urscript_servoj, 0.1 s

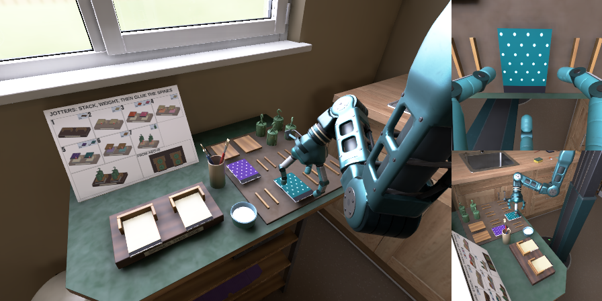R joints 19 -1 108 42 -109 94, 364 -25 68, 0 0 -100, -17 -99 0, 94, tips 0 -56 153, 48 28 153, -47 27 152. Torso joints 762. Base. Camera -103 266 551, 80 -10 -59, -14 -99 -2
servoj([0.3382, -0.0172, 1.8883, 0.7394, -1.9095, 1.6452])
rq_move(93)
set_thumb([0.000, -0.056, 0.153])
set_index([0.048, 0.028, 0.153])
set_middle([-0.047, 0.027, 0.152])
set_torso([0.762])
set_base([0.000, 0.000, 0.0000])

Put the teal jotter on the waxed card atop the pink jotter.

servoj([0.3351, -0.0257, 1.8856, 0.7340, -1.8928, 1.6390])
rq_move(92)
set_thumb([0.000, -0.057, 0.153])
set_index([0.048, 0.027, 0.153])
set_base([0.000, 0.000, -0.0005])
